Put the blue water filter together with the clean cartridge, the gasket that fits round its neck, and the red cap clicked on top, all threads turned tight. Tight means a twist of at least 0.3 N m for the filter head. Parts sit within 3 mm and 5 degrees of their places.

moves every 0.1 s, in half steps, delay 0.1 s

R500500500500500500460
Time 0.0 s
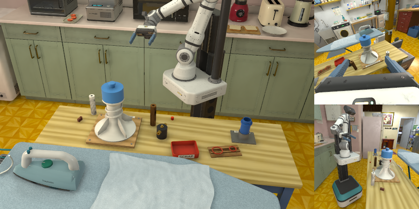C534 R481665644467537413409513540110e581600677

R495504497504502499460
R485512494510504497460
R477522488519504495460
R472526481528506493500
R500500500500500500500
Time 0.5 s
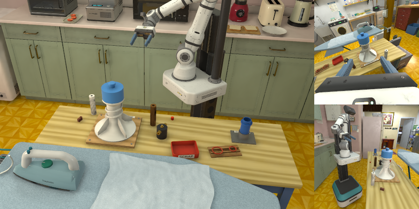C534 R479667643466541416410512542073e581600679

hold
hold
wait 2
R497502497503502500500
R496502495506502498500
R500500500500500500500
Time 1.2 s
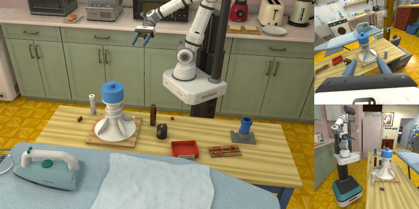C534 R479667643465542416410512543060e581600679

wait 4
R500502500
R503504500
R503506500502500499500
R501508502
R501508502503500500500
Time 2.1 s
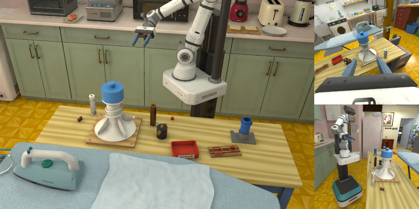C534 R479668643465542416410511543060e581600679

R501508502504502499500
R500508500506502498500
R499508498
R498508494504500499500
R497508490
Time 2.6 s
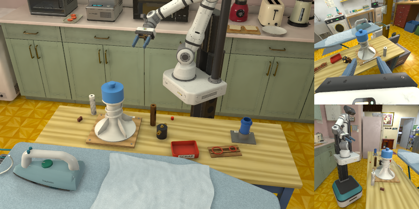C534 R479670643465546418411511544060e581600680

R497502490504502499500
R494500492
R495498494503500500500
R495502497504500499500
hold
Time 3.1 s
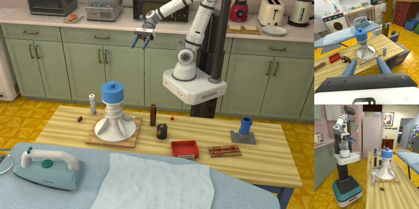C534 R478671641465549420411510545060e581600681

R497500500502502499500
R497502500503502500500
R497502500504500499500
R497502500504500499500
hold
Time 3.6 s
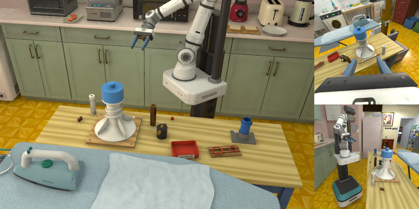C534 R477672641464552422412509546060e581600682

R498502501503500500500
R498502501504502499500
R497502500
R500500500500500500500
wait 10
R497498500502500499500
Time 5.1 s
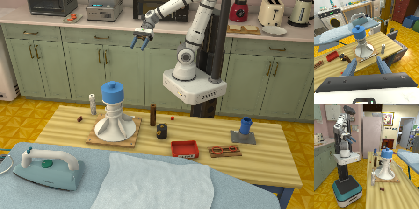C534 R477672641464553423412509547060e581600682

R496500501
R500500500500500500500
hold
hold
hold
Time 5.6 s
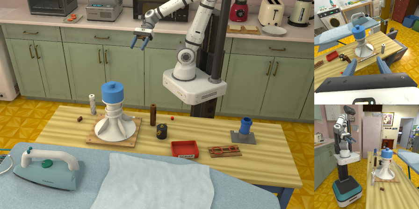C534 R476672641464553423412509547060e581600682

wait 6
R499500498
hold
hold
R499500498502500499500
hold
R500500500500500500500
hold
hold
hold
hold
R500500500
hold
hold
R502502499
R503504500
